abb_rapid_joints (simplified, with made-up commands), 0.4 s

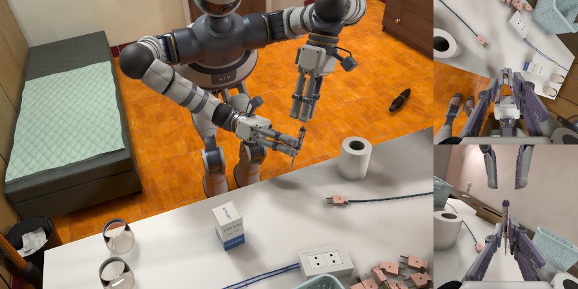R joints 152 14 43 112 161 -63 -60, 584 48 165, 83 56 4, 50 -77 40, 12. L joints 151 23 93 64 110 88 77, 571 82 247, 26 -32 -91, 47 -79 40, 30. Torso joints 242. Camera 1192 -226 766, -74 11 -66, 24 97 -11
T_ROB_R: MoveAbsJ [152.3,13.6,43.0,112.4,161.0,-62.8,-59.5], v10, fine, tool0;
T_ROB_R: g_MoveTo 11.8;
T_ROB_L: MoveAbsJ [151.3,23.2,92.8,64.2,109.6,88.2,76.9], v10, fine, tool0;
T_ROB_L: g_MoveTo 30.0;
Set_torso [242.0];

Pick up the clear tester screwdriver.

T_ROB_R: g_MoveTo 0.3;
T_ROB_L: MoveAbsJ [146.7,21.4,91.9,61.4,109.6,85.4,74.8], v150, fine, tool0;
T_ROB_L: g_MoveTo 26.0;
